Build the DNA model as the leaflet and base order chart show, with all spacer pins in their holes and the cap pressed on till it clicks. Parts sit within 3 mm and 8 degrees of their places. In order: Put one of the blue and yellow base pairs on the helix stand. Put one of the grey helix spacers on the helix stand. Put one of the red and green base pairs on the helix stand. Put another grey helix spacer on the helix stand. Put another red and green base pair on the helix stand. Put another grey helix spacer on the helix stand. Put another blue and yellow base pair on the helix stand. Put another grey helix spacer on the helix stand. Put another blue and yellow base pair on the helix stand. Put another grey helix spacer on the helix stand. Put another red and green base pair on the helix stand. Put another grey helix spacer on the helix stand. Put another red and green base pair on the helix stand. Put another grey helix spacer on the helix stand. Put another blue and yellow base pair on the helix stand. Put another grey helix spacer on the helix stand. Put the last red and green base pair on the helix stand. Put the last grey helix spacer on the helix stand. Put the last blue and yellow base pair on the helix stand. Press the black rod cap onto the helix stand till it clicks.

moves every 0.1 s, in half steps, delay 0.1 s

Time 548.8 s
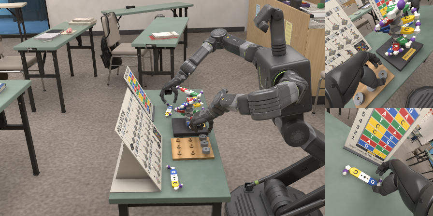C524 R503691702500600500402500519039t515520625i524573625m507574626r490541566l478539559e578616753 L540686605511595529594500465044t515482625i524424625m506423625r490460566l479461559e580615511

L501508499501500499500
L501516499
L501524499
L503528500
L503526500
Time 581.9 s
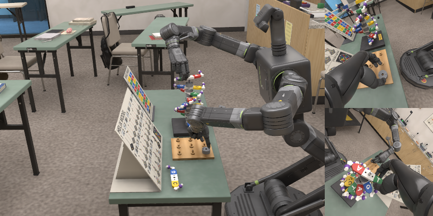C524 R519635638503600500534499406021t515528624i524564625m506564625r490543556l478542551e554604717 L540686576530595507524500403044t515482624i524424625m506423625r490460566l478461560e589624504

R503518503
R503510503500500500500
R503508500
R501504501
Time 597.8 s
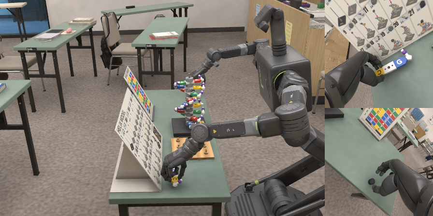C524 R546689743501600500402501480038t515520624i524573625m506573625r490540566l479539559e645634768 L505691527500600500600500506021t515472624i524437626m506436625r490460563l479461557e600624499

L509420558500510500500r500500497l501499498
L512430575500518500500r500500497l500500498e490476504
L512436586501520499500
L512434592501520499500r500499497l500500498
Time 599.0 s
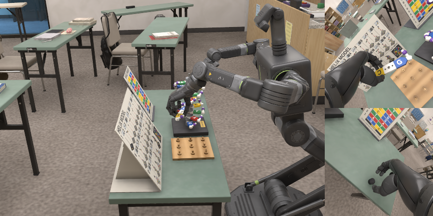C524 R546689743501600500402501480038t515520624i524573625m506573625r490540566l479539559e645634768 L513648581501600501595499470021t515472624i524437626m506436625r490457556l478458551e585605510

L515430592503518500500e466446545
L515430592500518500500
L514432591500518500500
L514434591503520500500
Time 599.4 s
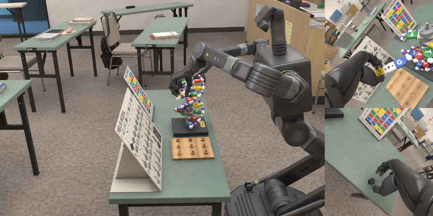C524 R546689743501600500402500480038t515520624i524573625m506573625r490540566l479539559e645634768 L516634600501600501590499457021t515472624i524437626m506436625r490457556l478458551e577594521

L514432591503522500500
L515434592503522500500e470460563
L515444595503514500500e473456572
L515460595501506499500e474460573
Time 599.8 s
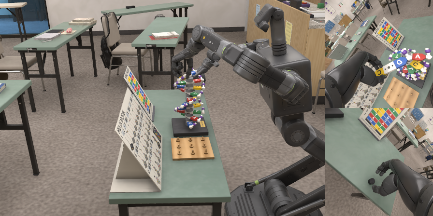C524 R546689743501600500402501480038t515520624i524573625m506573625r490540566l479539559e645634768 L519621620502600502584500445021t515472624i524437626m506436625r490457556l478458551e570586534

L514482582e477472565
L511504559e481486547
L507522533501500501500e489498523
L504526510
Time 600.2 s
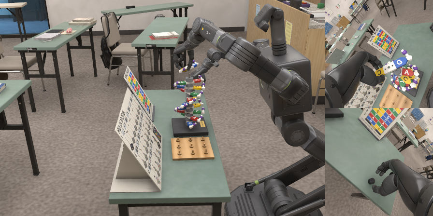C524 R546689743501600500402500480038t515520624i524573625m506573625r490540566l479539559e645634768 L521620634502600502583499444021t515472624i524437626m506436625r490457556l478458551e567582544

L501518499
hold
hold
hold
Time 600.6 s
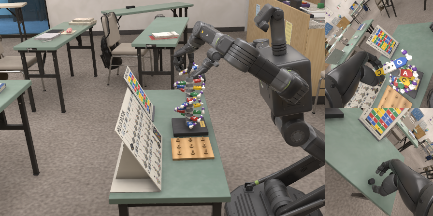C524 R546689743501600500402501480038t515520624i524573625m506573625r490540566l479539559e645634768 L521624634502600503583500444021t515472624i524437626m506436625r490457556l478458551e566583544

L504500499500498500500
L506502497501494501500
L506502497501492501500
L504500496501492501500
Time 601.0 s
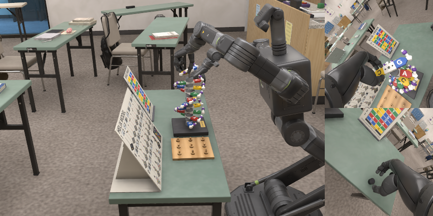C524 R546689743501600500402501480038t515520624i524573625m506573625r490540566l479539559e645634768 L522624635501600503585500447021t515472624i524437626m506436625r490457556l478458551e566582544

L504502496500494500500
L504504496
L503506497
L501508499
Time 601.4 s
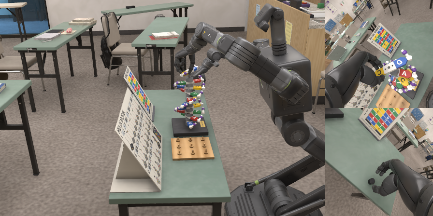C524 R546689743501600500402501480038t515520624i524573625m506573625r490540566l479539559e645634768 L522625634501600503586500449021t515472624i524437626m506436625r490457556l478458551e567582544

L501508499t504478493m500509497
L501508499
L501506499
L503508497
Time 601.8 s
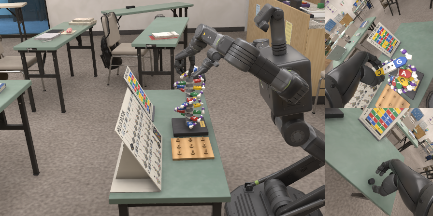C524 R546689743501600500402501480038t515520624i524573625m506573625r490540566l479539559e645634768 L522627634501600503586500449021t515472624i524437626m506436625r490457556l478458551e566583544

hold
L501504499
hold
hold
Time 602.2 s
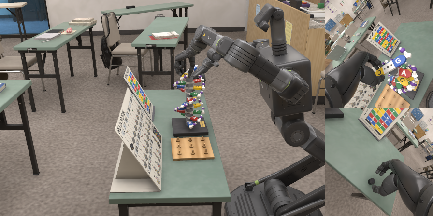C524 R546689743501600500402501480038t515520624i524573625m506573625r490540566l479539559e645634768 L522628634501600503586500449021t515472624i524437626m506435625r490457556l478458551e566583544

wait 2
L501502499
hold
L503500497
hold
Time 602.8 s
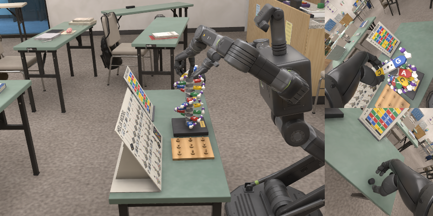C524 R546689743501600500402501480038t515520624i524573625m506573625r490540566l479539559e645634768 L522628634502600503586500449021t515472624i524437626m506436625r490457556l478458551e566583544

L506496497
L504498499
L504498501
L501498501
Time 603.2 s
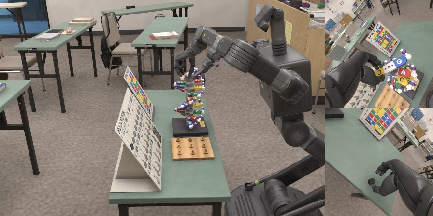C524 R546689743501600500402501480038t515520624i524573625m506573625r490540566l479539559e645634768 L522628634501600503586500449021t515472624i524437626m506436625r490457556l478458551e566583544

L500498503
L500498500
L500498497
hold
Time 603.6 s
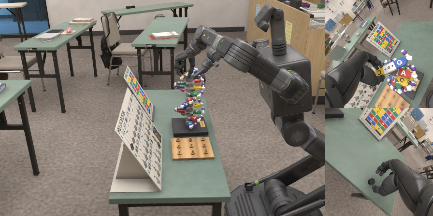C524 R546689743501600500402501480038t515520624i524573625m506573625r490540566l479539559e645634768 L522628634501600503586500449021t515472624i524437626m506436625r490457556l478458551e566583544

L503498497
hold
hold
L503506497
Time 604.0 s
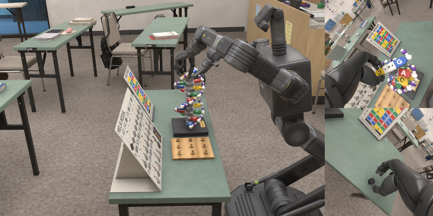C524 R546689743501600500402501480038t515520624i524573625m506573625r490540566l479539559e645634768 L522629634501600503586500449021t515472624i524437626m506436625r490457556l478458551e566583544

L501514496
L500514497
L500510497
L501506499
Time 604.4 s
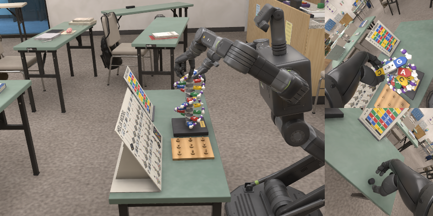C524 R546689743501600500402501480038t515520624i524573625m506573625r490540566l479539559e645634768 L522631634501600503586500449021t515472624i524437626m506436625r490457556l478458551e565584544

hold
L501500499
hold
hold
hold
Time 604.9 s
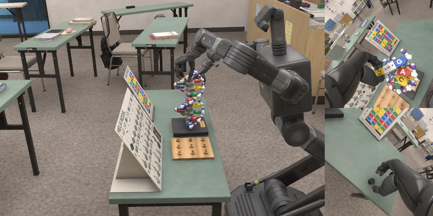C524 R546689743501600500402501480038t515520624i524573625m506573625r490540566l479539559e645634768 L522632634501600503586500449021t515472624i524437626m506436625r490457556l478458551e565585544

R501506499 Lt501489497i499507498m500505498
R501516499 Lt499500500i500501500m500501500
R500528497 Lt500501500i500499500m500499500
R499532499501498501500e496502501 Lt500501500i500498500m500498500
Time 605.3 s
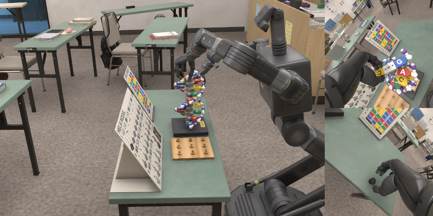C524 R546691743500600500402500480038t515520624i524573625m506573625r490540566l479539559e644634768 L522632634501600503586500449023t515474625i524437626m506436625r490457556l478458551e565585544

R501530499e497506500 Lt500501500i500497500m500497500e504494501
R501524499t500503500i500498500m500498500 L501494496t500499500i500500499m500500499
R501514499t500505500i500495500m500496500 L503472497t500504500i500494500m500495500r500501501l500500501
R501510499m500496500 L503452497t500509500i500488500m500490500r500502504l501502503
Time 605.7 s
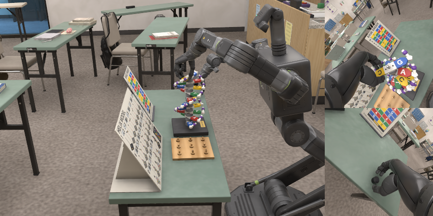C524 R546698743500600500402500479034t515522624i524571625m506572625r490540566l479539559e643634769 L522630634501600503586500449026t515475625i524434625m506433625r490457556l478458551e566584544

R501504499t500504500i500495500m500496500 L503442489t500511500i499486500m500488501r500501503l501503504
Rt500504500i500495500m500496500 L507446473r500502506l500501504
Ri500495500m500496500 L510460442m500496500r500500504l500501502
Rt500504500i500495500m500496500 L513476411i500499500r500500504l500500502e536512434
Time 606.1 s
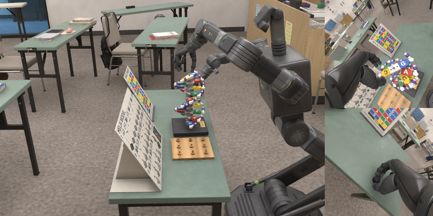C524 R546699743500600500402500479025t515527624i524566625m506567625r490540566l479539559e643634769 L523621631501600503586500449049t515485625i524421625m506422626r490459561l478460555e568582542

Rt500504500i500495500m500496500 L519492391r500499503e547522417
Rt500504500i500495500m500496500 L526502387r500500502l501500502e556528414
Rt500499500i499500500m500496500 L532512387r500500502
R501494499m500498500 L533514389r500501501l500500502
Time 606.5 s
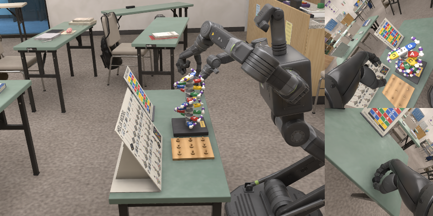C524 R546699743500600500402500479019t515528625i524562626m506562625r490540566l479539559e643634769 L527620606501600504586501449050t515486625i524420625m506421625r490459565l479461558e581589521

R501474499t501509498i499495499m500498499 L532516387r500501501l500500502
R500446497t501518495i499491497m500495497r500500497l501500497 L532516390r500501501
R497418486t501515496i499492498m500496498 L530514400e565548447
R497402472t501515496i499492498m500495498r500500497 L526512413
